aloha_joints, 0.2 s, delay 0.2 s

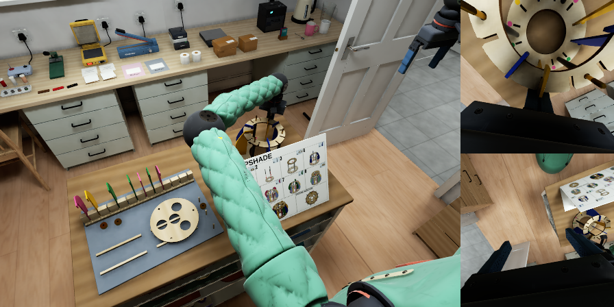R joints 144 63 -121 113 -63 98 -135, 630 -393 536, 0 0 -100, 0 100 0, 110. L joints 91 10 -105 67 97 -77 17, 923 -79 124, -1 1 -100, 63 78 0, 3. Torso joints 751. Base. Camera 107 410 970, 61 -22 -76, -31 -95 3
[1.594, 0.182, -1.841, 1.173, 1.694, -1.336, 0.297, 0.03, 2.519, 1.104, -2.120, 1.969, -1.096, 1.716, -2.357, 1.00, 0.751, 0.000, 0.000, 0.000]

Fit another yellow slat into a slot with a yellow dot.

[1.587, 0.179, -1.842, 1.167, 1.691, -1.335, 0.294, 0.00, 2.519, 1.104, -2.120, 1.968, -1.096, 1.716, -2.357, 1.00, 0.751, 0.000, 0.000, 0.000]
